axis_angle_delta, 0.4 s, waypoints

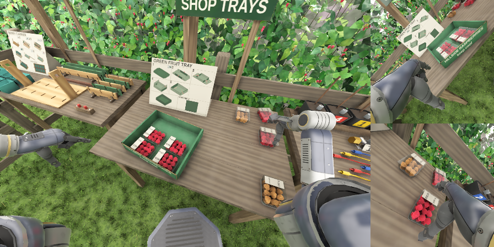R 449 -487 74, 0 0 -100, 92 -38 0, 96, tips 16 -26 115, 21 120 115, 4 120 117, -13 121 113, -28 117 93. L 377 387 163, 10 -10 -99, -70 70 -14, 72, tips 15 12 123, 15 -105 124, 6 -44 75, -10 -40 67, -22 -39 60. Base. Head -6 49. Camera 110 -8 580, 66 -7 -75, -10 -100 0

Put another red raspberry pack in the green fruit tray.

right position: 0.0 0.0 -3.8; rotation: -0.65 -0.30 -0.70 0.2; thumb: 0.0 0.0 0.0; ring: 0.0 0.0 0.0; little: 0.0 0.0 0.0
left position: 0.0 0.0 0.0; gripper: 7.2; thumb: 0.0 0.0 0.0; index: 0.0 0.0 0.0; middle: 0.0 0.0 0.1; ring: 0.0 0.0 0.0; little: 0.1 0.0 -0.1
base: 0.0 0.0 0.0
head: -0.1 0.0
